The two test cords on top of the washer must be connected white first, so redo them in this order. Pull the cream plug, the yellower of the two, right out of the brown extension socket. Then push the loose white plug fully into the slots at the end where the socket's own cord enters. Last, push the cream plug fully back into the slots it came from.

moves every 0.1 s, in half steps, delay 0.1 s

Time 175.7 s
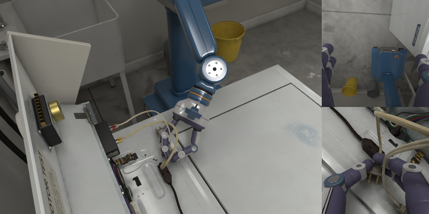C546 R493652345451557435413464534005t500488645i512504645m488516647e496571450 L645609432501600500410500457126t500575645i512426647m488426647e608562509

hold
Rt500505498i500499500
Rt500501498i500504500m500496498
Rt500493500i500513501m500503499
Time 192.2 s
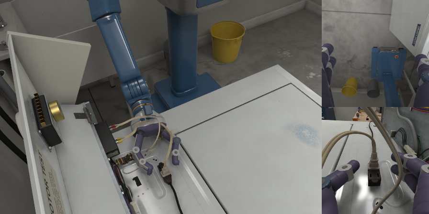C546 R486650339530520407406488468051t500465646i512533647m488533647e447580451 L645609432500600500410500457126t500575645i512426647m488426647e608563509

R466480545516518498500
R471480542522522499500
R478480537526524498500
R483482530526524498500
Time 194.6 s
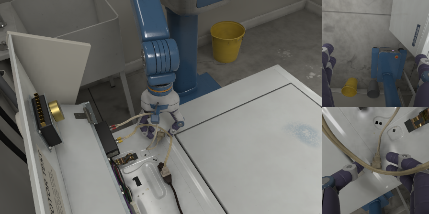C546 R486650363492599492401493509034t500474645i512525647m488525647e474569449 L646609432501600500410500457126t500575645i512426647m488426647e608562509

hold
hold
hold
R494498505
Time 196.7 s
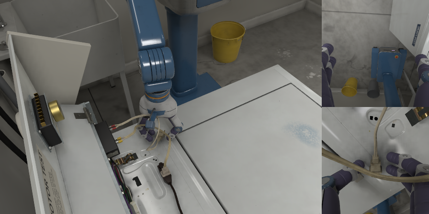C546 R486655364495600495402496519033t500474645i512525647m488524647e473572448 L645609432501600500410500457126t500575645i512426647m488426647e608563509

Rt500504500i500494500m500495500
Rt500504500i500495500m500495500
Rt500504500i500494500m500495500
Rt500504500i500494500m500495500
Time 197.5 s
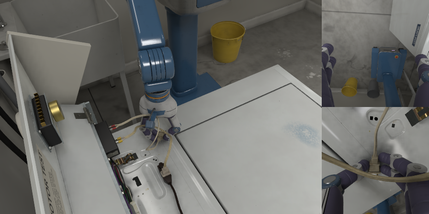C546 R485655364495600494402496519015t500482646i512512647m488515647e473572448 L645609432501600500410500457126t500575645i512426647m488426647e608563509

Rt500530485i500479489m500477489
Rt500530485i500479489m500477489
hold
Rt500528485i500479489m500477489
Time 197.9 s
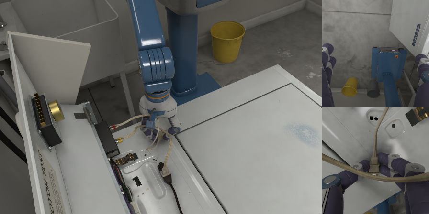C546 R486655364495600495402496519010t500484645i512510646m488513646e473572448 L645609432501600500410500457126t500575645i512426647m488426647e608563509

Rt500529484i500478488m500476488
Rt500530483
Ri500477488m500475488
Rt500531482i500477487m500474487
Ri500476487
R496496508t500532481i500475486m500473486
hold
Rt500533480i500474485m500472485
Rt500534479
Rm500471485
R495492506497502502500t500535478i500473484m500470484
R495480504492504503500t500536477i500472483
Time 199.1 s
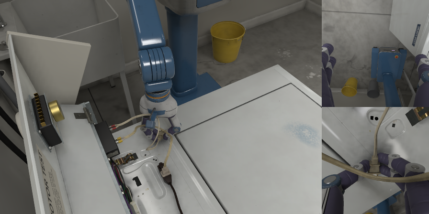C546 R486655364495600495402496519010t500485644i512510646m488513646e473572448 L645609432501600500410500457126t500575645i512426647m488426647e608563509

R496468501481504504500m500469483
R495462496468506507500t500536476i500471483
R493462490459506508500
R494468485452502509500
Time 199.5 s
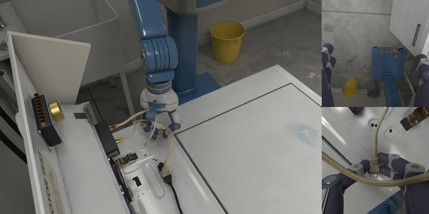C546 R486650362492598482403496522010t500485644i512510646m488513646e471565452 L645609432501600500410500457126t500575645i512426647m488426647e608563509

R494476485450496507500
R495484486455492506500
R494490489461490504500
R493494490465490504500
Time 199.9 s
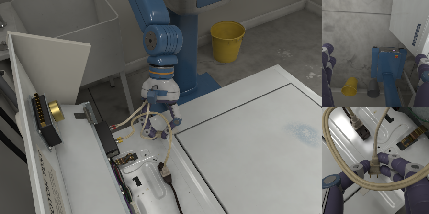C546 R486644357488585449402499521010t500485644i512510646m488513646e465558459 L645609432500600500410500457126t500575645i512426647m488426647e608563509

R491496492470488503500
R492496493471488502500
R494498492472486503500
R496498491472486503500
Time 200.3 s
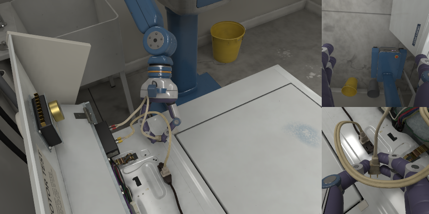C546 R485643353491573432401501514010t500485644i512510646m488513646e458558461 L645609432500600500410500457126t500575645i512426647m488426647e608563509

R494498489474484502500
R494498489475482504500
R492500489475482504500
R492500489475480504500
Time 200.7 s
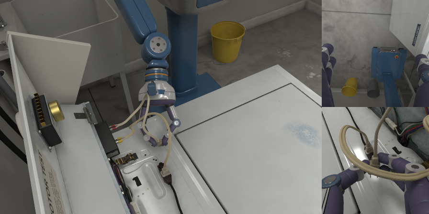C546 R486642350500557418400501501010t500485644i512510646m488513646e452562461 L645609432500600500410500457126t500575645i512426647m488426647e608563509

R490498487477478502500
R490498487475478504500
R490498487475476504500
R492500486477474502500
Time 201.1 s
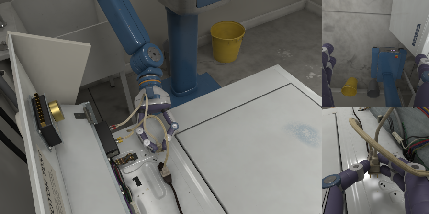C546 R486642346510544411401498488010t500485644i512510646m488513646e445568459 L645609432501600500410500457126t500575645i512426647m488426647e608563509

R493502488480476503500
R495504486482478503500
R497506490485480504500
R497506492490486503500
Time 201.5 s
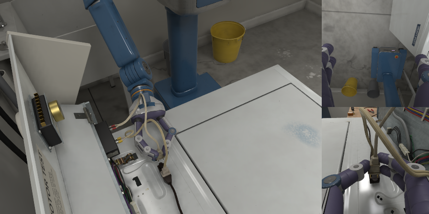C546 R486643342526528408405492470010t500485644i512510646m488513646e441575457 L645609432501600500410500457126t500575645i512426647m488426647e608563509

R496502498494492502500
hold
hold
hold
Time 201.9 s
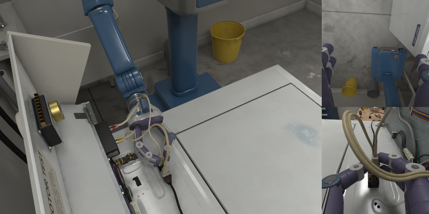C546 R486645339533524409407489464010t500485644i512510646m488513646e441578455 L645609432501600500410500457126t500575645i512426647m488426647e608562509

hold
R495498506502504499500
R495500506503506500500
R495500506
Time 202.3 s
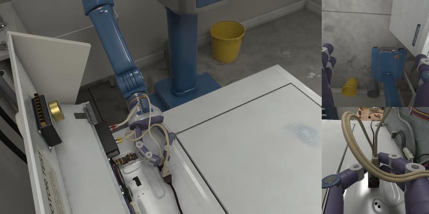C546 R486645340532525408407490465010t500485644i512510646m488513646e442578455 L645609432501600500410500457126t500575645i512426647m488426647e608563509

R495500506
R494500505
R494502505
R494502505
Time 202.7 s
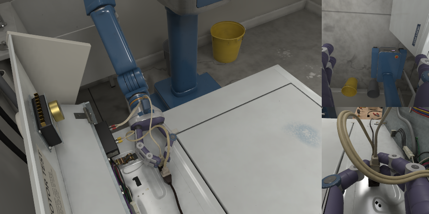C546 R486646339531525408407490466010t500485644i512510646m488513646e443578454 L645609432501600500410500457126t500575645i512426647m488426647e608563509

R495504506
R493504508
R493504508
R493506508
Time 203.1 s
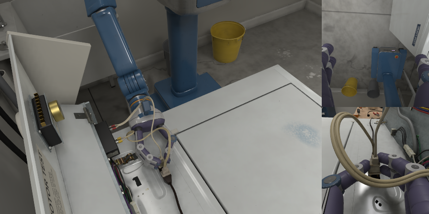C546 R486648339531525408407490466010t500485644i512510646m488514646e443578453 L645609432501600500410500457126t500575645i512426647m488426647e608563509

R495506506
R494506505
R494506505
hold
hold
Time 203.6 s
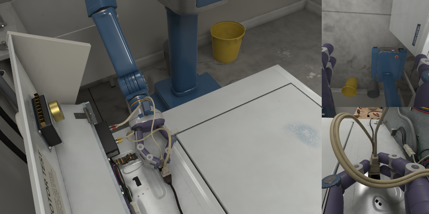C546 R486648340531524408407489466010t500485644i512510646m488514646e444579453 L645609433501600499410500457126t500575645i512426647m488426647e608562509

R494510505
R494514505
R494516505
R494520505506500501500
R494526505
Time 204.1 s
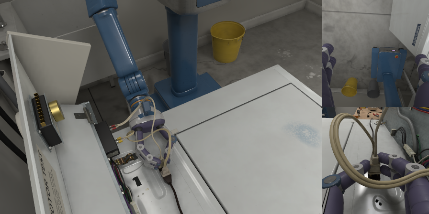C546 R486648340531524408407489466010t500485644i512510646m488514646e444579452 L646609433501600499410500457126t500575645i512426647m488426647e608563509

R494528505
R494530505
R494530505
R494532505
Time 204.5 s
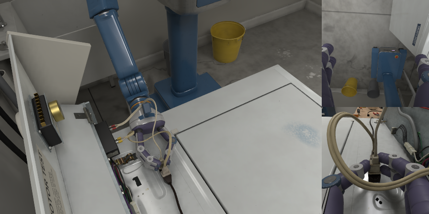C546 R486650339531524408407489466010t500485644i512510646m488514647e445580452 L646609433501600499410500457126t500575645i512426647m488426647e608563509

R492536503
R492540503508500501500
R494542505
R492540503
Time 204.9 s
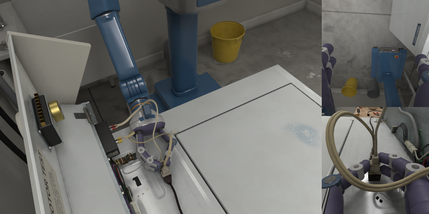C546 R486651339531524408407489466010t500485644i512510646m488514647e446580451 L646609433500600499410500457126t500575645i512426647m488426647e608563509

R494542502
hold
hold
hold
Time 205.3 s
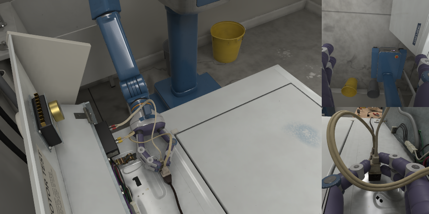C546 R487651340531523408407489466010t500486644i512510646m488514647e447581450 L646609434500600499410500457126t500575645i512426647m488426647e608563509

R492530503508500501500
R492520503506500501500
R494510502
R494500505503502500500
R494496505
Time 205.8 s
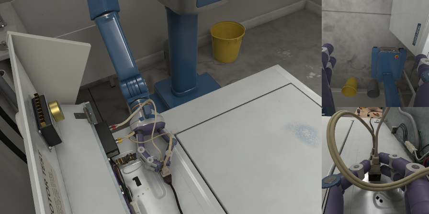C546 R487651340531524408407489466010t500486644i512510646m488514647e446580451 L646609433500600500410500457126t500575645i512426647m488426647e608563509

R494494505 L492506513
R494492505500500500500
hold
hold
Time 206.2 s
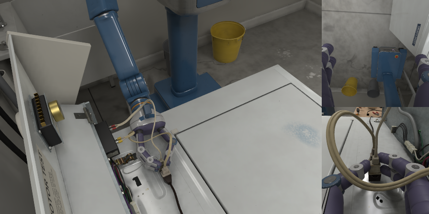C546 R487651340530524408406489466010t500486644i512510646m488514647e445580452 L645609432500600500410500457126t500575645i512426647m488426647e608563509

hold
R494494505t500532481i500474485m500472485
Rt500515493i500490494m500487494
Rt500494500i500510499m500506499
Rt500486502i500517501m500513500
Rt500485502i500518501m500514500
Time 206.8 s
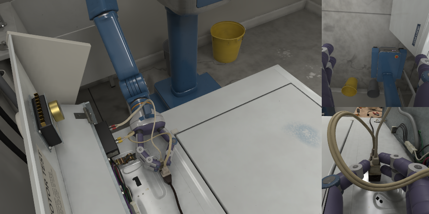C546 R487650339531524408406489466016t500483644i512514645m488517646e445580452 L645609432501600500410500457126t500575645i512426647m488426647e608563509

Ri500512501
Rt500497500i500504500m500504500
hold
Rt500501500m500499500
hold
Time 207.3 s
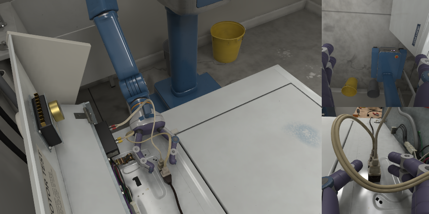C546 R487650339531524408406489466040t500471645i512528647m488528646e445580452 L645609432501600500410500457126t500575645i512426647m488426647e608563509

R493496510500504500500
R492494516500508500500
R492494526500514500500
R494494539500520500500
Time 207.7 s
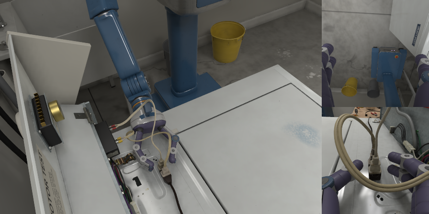C546 R486650340528524407406490468040t500471645i512528647m488528646e445579452 L645609432501600500410500457126t500575645i512426647m488426647e608563509

R504494552503522500500
R519492558504520499500
R537486562509514498500
R557482563512508496500
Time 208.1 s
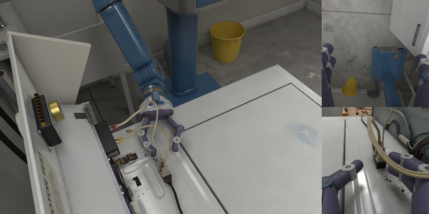C546 R489649351514526404402491483040t500471645i512528647m488528646e446574454 L645609432501600500410500457126t500575645i512426647m488426647e608563509

R567474557516502495500
R571468549518498494500
R560468537515496494500
R545474527514496495500
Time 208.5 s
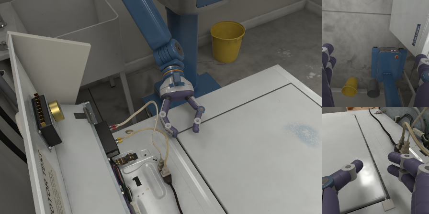C546 R504644361514536408401497483040t500471645i512528647m488528646e457562458 L645609432501600500410500457126t500575645i512426647m488426647e608563509

R525482516509496496500
hold
hold
R494498502
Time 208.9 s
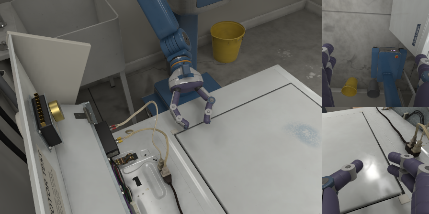C546 R510642364517540410402500481040t500471645i512528647m488528646e464556461 L645609432501600500410500457126t500575645i512426647m488426647e608563509

hold
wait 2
R492496503
hold
hold
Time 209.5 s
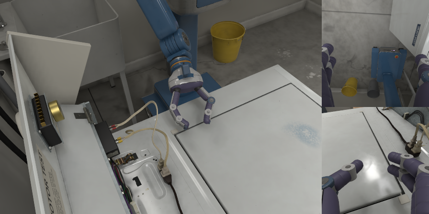C546 R510642364517540410402500481040t500471645i512528647m488528646e463556461 L645609432501600500410500457126t500575645i512426647m488426647e608563509

hold
hold
hold
hold
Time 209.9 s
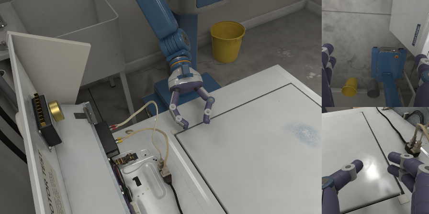C546 R510642364517540410402500481040t500471645i512528647m488528646e463556462 L645609432501600500410500457126t500575645i512426647m488426647e608563509

hold
hold
hold
hold
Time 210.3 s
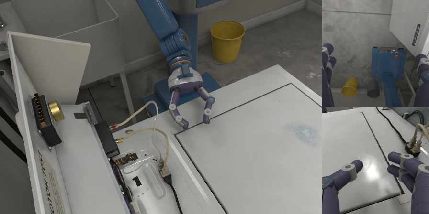C546 R510642364517540410402500481040t500471645i512528647m488528646e463556462 L645609432501600500410500457126t500575645i512426647m488426647e608563509

done
